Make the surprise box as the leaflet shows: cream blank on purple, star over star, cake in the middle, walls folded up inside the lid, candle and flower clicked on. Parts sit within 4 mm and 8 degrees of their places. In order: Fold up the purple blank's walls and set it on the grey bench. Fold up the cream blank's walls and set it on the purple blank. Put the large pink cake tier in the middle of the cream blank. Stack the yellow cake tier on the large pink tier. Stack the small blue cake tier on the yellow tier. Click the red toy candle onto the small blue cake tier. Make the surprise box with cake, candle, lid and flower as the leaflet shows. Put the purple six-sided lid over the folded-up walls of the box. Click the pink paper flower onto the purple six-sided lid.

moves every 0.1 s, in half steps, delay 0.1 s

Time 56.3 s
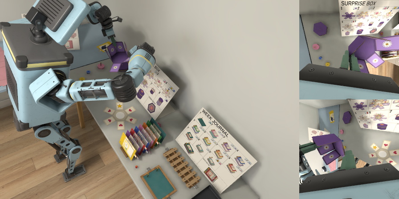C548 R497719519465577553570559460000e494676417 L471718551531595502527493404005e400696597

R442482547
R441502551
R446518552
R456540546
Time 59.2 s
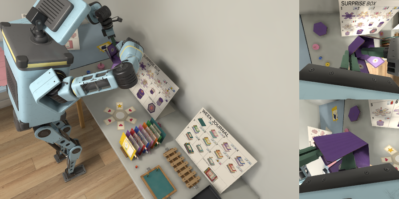C548 R477728538464577552570559460000e494673433 L471718552531595502527493404005e400696597

R497480497
R492460496
R485440494
R482428491e481460487
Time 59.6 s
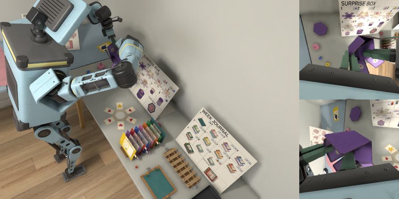C548 R476722538464577552570559460000e493671432 L471718552531595502527493404005e400696597

R485436492e482464491
R490454495e490480495
R495476497
hold
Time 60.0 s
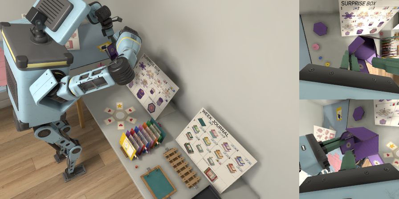C548 R473709536465577552570559460000e490665430 L471718552531595502527493404005e400696597

hold
R500500500
hold
hold
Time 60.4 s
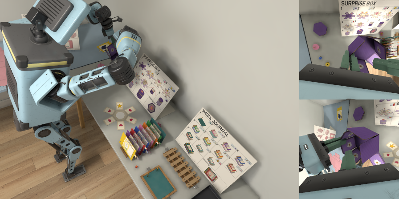C548 R473709536464577552570559459000e490664430 L471718552531595502527493404005e400696597

hold
R512504492
R524508484
R532504475
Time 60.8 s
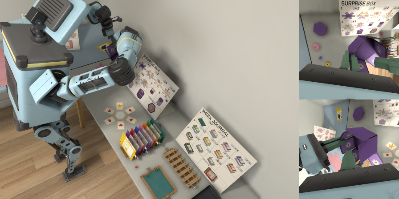C548 R475710535464577552570559460000e490665430 L471718552531595502527493404005e400696597

R533496472
R527494474
R521494480497500499500
R513482487496502499500 L501500502496500501500
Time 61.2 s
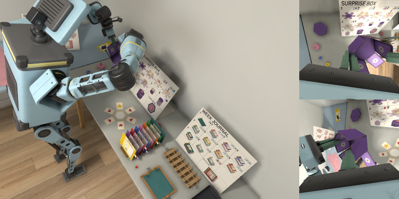C548 R482709529464577552570559459000e491667424 L471718552531595502527494404005e400696597

R506470492496506501500 L501504504492496501500
R520472485487516504500 L502512512478486505500
R540484476477526506500 L504520518461478511500
R543504471467536503500 L508528523448470515500
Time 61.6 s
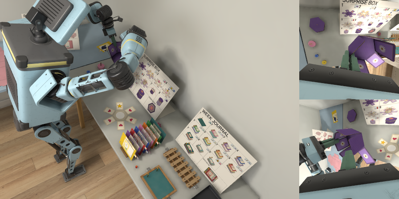C548 R486704526467581549564557449000e490665423 L471720553529596493534483408005e399698599

R539522466461542498500 L508532525440464516500
R539518458461542490500e480468509 L504532520438464516500
R539506451461536484500e484476509 L503528516442466515500
R534496457470526485500e493488511 L503522509455472511500
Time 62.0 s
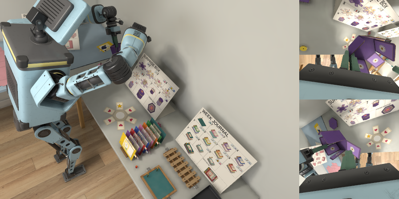C548 R495707518484593532546536419000e486658425 L473727558524587458559452435005e394711603

R526488470479516488500e492488507 L504512505469482508500
R516492484489508493500 L501508502485492505500
R504498494
hold
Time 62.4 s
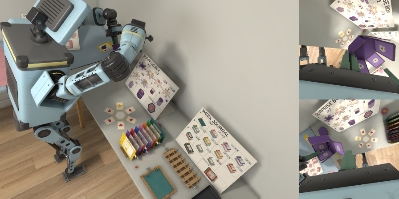C548 R500705512494598520538521410000e484656426 L473729558526579444569444453005e390719604

hold
hold
hold
R498520507
R496540512498500501500
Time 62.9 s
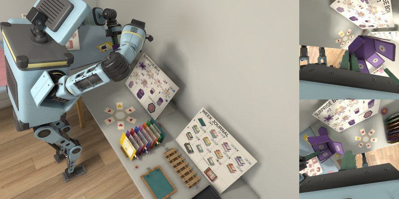C548 R500705512494598520539521410000e484656426 L473729558526579444569444453005e390719604

R494558521
R489560531498500501500
R482520542
R477474552
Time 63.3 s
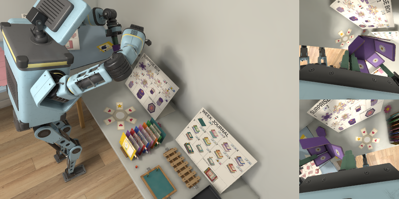C548 R498717516493598519539520410000e486659431 L473729558526579444569445453005e390719604

R470460563
R468474570
R470496573e482494567
R472514573e485502568 L502500499
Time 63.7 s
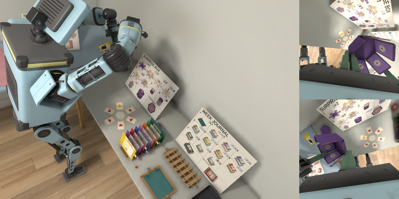C548 R492711530493598519539520410000e484656443 L473729558526579444569444453005e390719604

R475534563e491512560
R479552551e497520549
R487566536e504524537
R493566523e504520524
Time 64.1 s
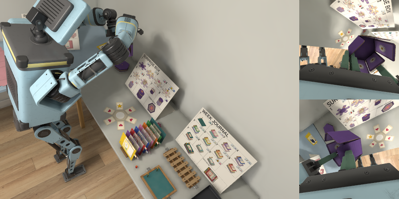C548 R486718544493598518539520410000e481659457 L473730558525579444569445453005e390719604

R496562508
R500542500
R501520497
R501506497
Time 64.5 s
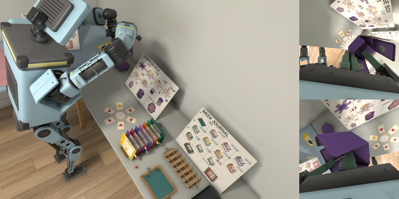C548 R485730546493598519539520410000e483663460 L473729558526579444569445453005e390718604

hold
hold
hold
hold
hold
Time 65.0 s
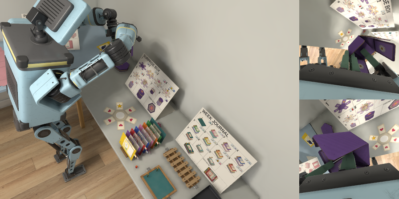C548 R485731546493598519539520410000e483663460 L473729558526579445569445453005e390718604

hold
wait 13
R499498503
R495484510
R492464520
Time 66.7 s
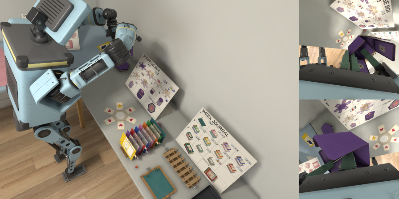C548 R485731547493598519539520410000e483663460 L473729558526579444569445453005e390719604

R487446530
R482436535
R485444532
R489460523
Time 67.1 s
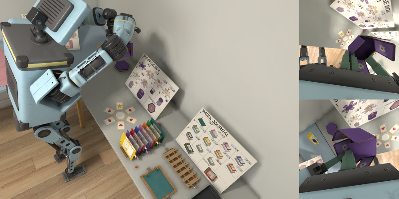C548 R482718553493598519539520410000e479660465 L473729558526579444569444453005e390719604

R496480512
R499492504
hold
hold
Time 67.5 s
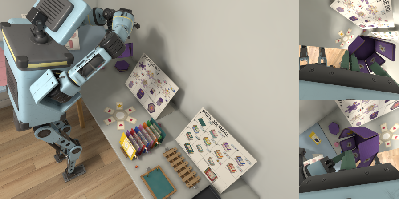C548 R481715556493598519539520410000e476660468 L473729558526579444569444453005e390719604

hold
hold
hold
R506498487501500502500
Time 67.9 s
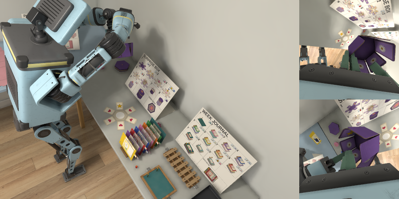C548 R481715556493598519539520410000e476659468 L473729558526579444569444453005e390719604

R512494473
R516486465501500502500
R515478463
R513478468
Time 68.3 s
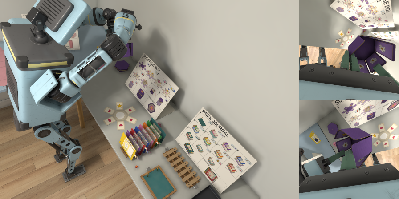C548 R484712550492598520538521410000e478658463 L473729558526579444569444453005e390719604

R509480476500500500500
R504474492
R499460503
R504440488
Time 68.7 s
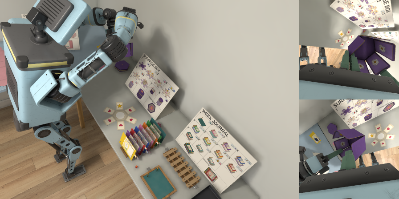C548 R486706546492598520538521410000e479656459 L473729558526579444569444453005e390719604

R512422466
R520416451e489472468
R521422449e489474468
R516440459e492482475
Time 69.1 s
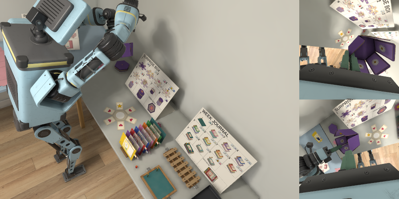C548 R489690538492598520538521410000e477652455 L473729558526579444568444453005e390718604

R512462473e495490485
R506480487
hold
hold
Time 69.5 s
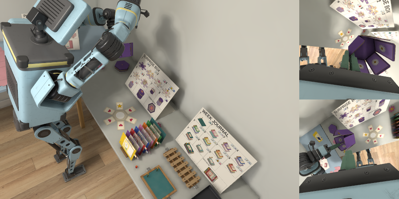C548 R491682533492598520538521410000e475649451 L473729558526579444568444453005e390719604

hold
R500514487500494500500 L488516496504502501500
R503528470497486499500 L472534492512504504500
R504544448496476499500 L455556485522508508500
R505556433495466497500 L443572481529510511500
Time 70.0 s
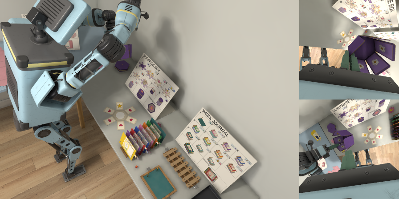C548 R491685530491598518543520412000e477650447 L470733557524582447569447450005e388720605

R508568422494460496500 L434586478534512512500
R507574413494456496500 L427592478536512513500
R506576411494456496500e524532420 L425594479536510513500
R507576413494456496500 L428592480536510513500
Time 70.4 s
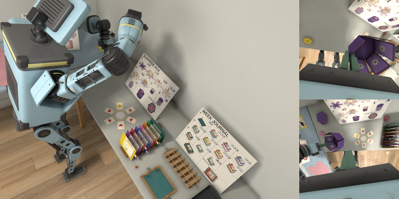C548 R492700513490599512567516428000e484656432 L456751553512594468567468433005e384723607

R507576413494456494500 L435588482534508512500
R509580413494456494500 L444590483528506509500
R509576413496456493500 L456598487523506507500
R509576413496456493500 L465612491519506506500
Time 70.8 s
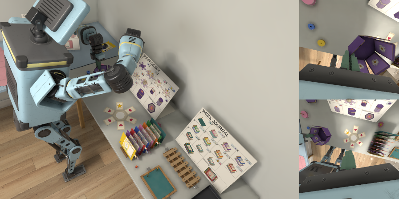C548 R494717494491600505588510454000e488665415 L441771549503600492565492424005e383728606

R509576413497456492500e496548423 L481610494509506503500
R509574415498458494500 L495596497502506499500
R508568422498460494500 L501576497497504497500
R506562430498464494500 L502556499494500496500e485520499
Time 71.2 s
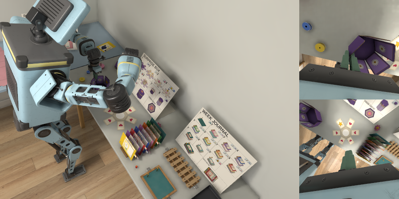C548 R496734475496600501599504486000e488676397 L436795548500600500561500421005e381738602

R506546449498474494500 L502538499496500495500
R504530467499484496500 L500524500
R501514483499492498500 L501512502
hold
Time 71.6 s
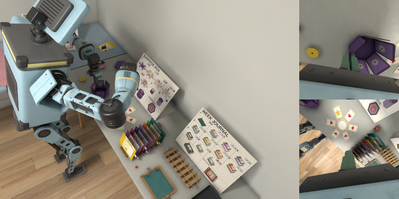C548 R497744463499600500600501507000e485686387 L436804547503600497560496420005e379741602

hold
hold
hold
hold
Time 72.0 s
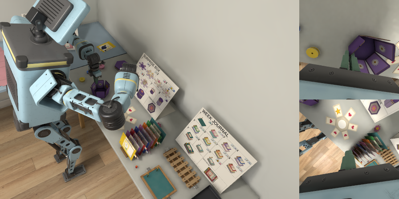C548 R497745462500600500600500508000e485686386 L437804547503600497560496420005e379741602

R503498501
hold
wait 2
R505516515500510500510 L497508503500500500510
R508536531500522500519 L494508506500500500508
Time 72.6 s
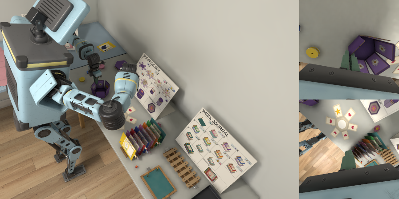C548 R497745462500600500600500508000e485686386 L437804547503600497560496420005e379741602

R512558549500534500500 L495504510
R516574562500544500514e535490573 L496498508500498500507
R518588572500552500500e540504588 L496498506
R520594578502556499515e540532590 L494498506500500500507
